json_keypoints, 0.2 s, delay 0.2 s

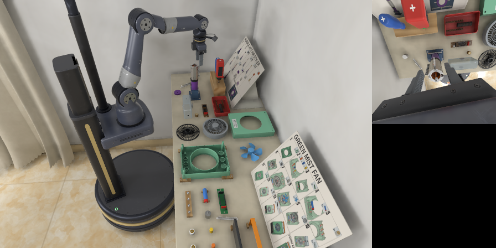R 527 69 1007, -1 1 -100, -19 -98 -1, 54. Base. Camera -98 -1128 1764, 29 67 -68, 90 -43 -3
{"arm": {"points": [527.5, 68.4, 1127.1, 533.7, 105.6, 1007.3, 519.5, 33.2, 1006.8]}, "base": [0.0, 0.0, 0.000]}

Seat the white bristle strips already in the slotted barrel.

{"arm": {"points": [531.3, 64.0, 1096.9, 543.9, 99.2, 977.1, 516.5, 30.7, 976.8]}}
